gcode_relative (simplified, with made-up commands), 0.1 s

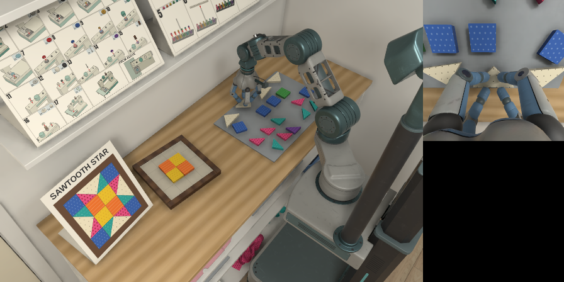R 611 -196 45, 0 -1 -100, 71 70 0, 30, tips 0 -25 158, 25 0 158, 0 24 157, -24 0 157. Base. Camera -102 852 1229, 43 -49 -76, -76 -65 -1

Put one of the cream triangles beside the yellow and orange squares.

G91 G1 X0.9 Y5.6 Z4.2 A0.0 B0.0 C-0.3 S15.1
